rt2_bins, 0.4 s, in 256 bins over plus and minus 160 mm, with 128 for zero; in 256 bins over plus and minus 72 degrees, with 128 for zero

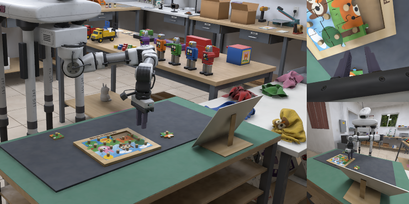R 702 -21 74, 0 -1 -100, -95 32 0, 30. Base. Camera 1732 -1289 750, -57 75 -33, 78 62 5

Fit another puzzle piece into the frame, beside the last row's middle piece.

0 165 186 124 127 128 127 185 128 128 128
